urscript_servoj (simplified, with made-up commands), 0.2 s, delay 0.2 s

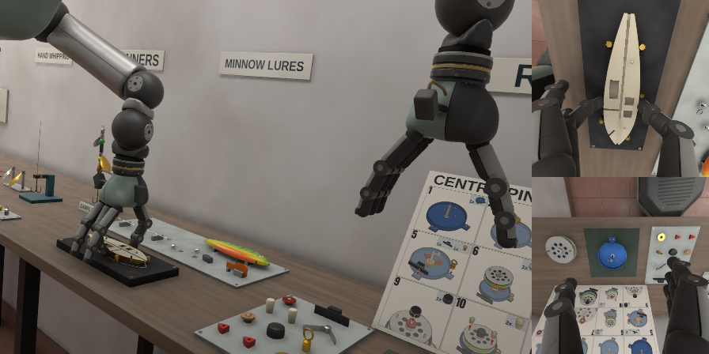R joints -16 107 3 122 -69 7 36, 374 -454 239, 0 0 -100, 0 100 0, 126, tips 0 -75 145, 23 74 147, 0 74 147, -23 74 147. L joints 76 29 -112 103 -66 -18 -22, 425 133 34, -1 2 -100, 100 -8 -1, 44, tips 0 33 145, 23 -79 144, 0 -29 146, -23 -79 144. Torso joints 819. Base. Camera -149 -572 324, 83 55 -13, 56 -82 13
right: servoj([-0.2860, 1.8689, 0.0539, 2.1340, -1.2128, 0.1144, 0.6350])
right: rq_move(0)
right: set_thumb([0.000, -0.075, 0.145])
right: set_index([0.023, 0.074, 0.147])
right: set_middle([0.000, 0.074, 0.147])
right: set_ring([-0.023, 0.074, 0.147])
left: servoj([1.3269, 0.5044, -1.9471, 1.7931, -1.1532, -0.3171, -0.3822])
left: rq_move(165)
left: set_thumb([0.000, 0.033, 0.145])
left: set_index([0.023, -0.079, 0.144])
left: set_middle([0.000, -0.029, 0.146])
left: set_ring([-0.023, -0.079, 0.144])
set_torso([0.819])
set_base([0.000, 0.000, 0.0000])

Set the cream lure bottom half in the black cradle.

left: servoj([1.3262, 0.5055, -1.9475, 1.7962, -1.1533, -0.3180, -0.3801])
left: rq_move(152)
left: set_thumb([0.000, 0.037, 0.145])
left: set_index([0.023, -0.079, 0.145])
left: set_middle([0.000, -0.033, 0.147])
left: set_ring([-0.023, -0.079, 0.145])
set_base([0.000, 0.000, -0.0002])
